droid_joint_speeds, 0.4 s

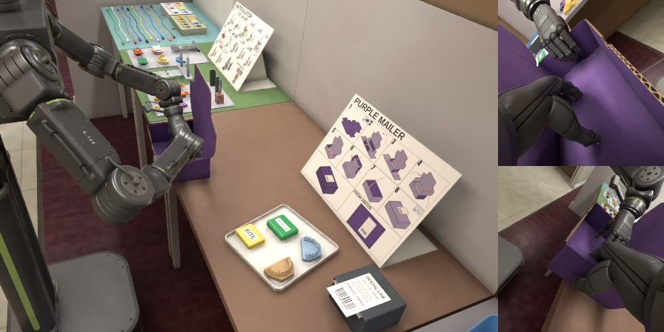R joints 35 49 -64 108 78 -53 -40, 391 -110 31, -4 2 -100, 12 99 2, 4, tips 13 35 103, 16 51 104, 4 52 104, -11 53 102, -24 53 92. L joints 36 33 -62 96 68 -56 -38, 434 40 14, 0 -1 -100, -12 99 -1, 68, tips 12 1 104, 18 -81 106, 3 -79 105, -11 -81 102, -23 -82 89. Torso joints 773. Base. Camera 164 -1087 807, 35 73 -59, 92 -39 6

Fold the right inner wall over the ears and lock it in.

[0.02, -0.14, 0.02, -0.32, 0.39, -0.13, -0.24, 1.00, -0.006, -0.022, 0.021, 0.002, 0.013, 0.007, -0.001, 0.005, 0.001, 0.002, -0.003, 0.001, 0.000, -0.005, -0.001, 0.00, 0.00, 0.00, -0.01, 0.01, 0.00, -0.01, 0.15, 0.000, 0.000, 0.000, 0.000, 0.000, 0.000, 0.000, 0.000, 0.000, 0.000, 0.000, 0.000, 0.000, 0.000, 0.000, 0.000, 0.000, 0.000, 0.000]
